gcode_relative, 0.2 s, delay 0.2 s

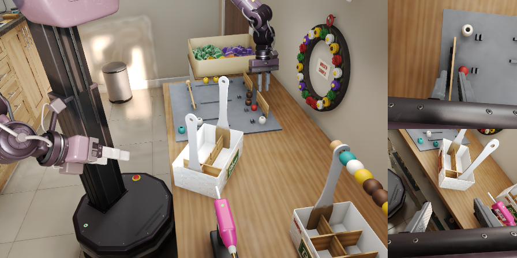R 438 -296 239, 25 74 -63, 89 9 46, 74. L 541 428 111, 15 -19 -97, -77 -64 0, 19. Base. Camera 874 -604 656, -46 68 -57, 85 53 -5

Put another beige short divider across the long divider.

T2 G91 G1 X-1.3 Y1.8 Z-2.8
